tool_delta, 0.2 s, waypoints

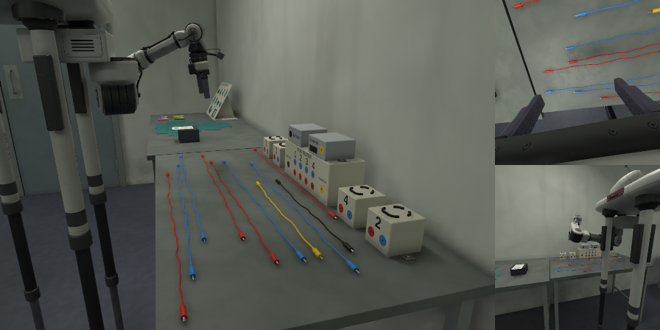R -172 109 1353, 9 99 11, 29 8 -95, 110. Base. Camera 1239, 0 29 96, 100 1 0

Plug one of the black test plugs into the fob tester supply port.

R545577487501512498500 B500500500
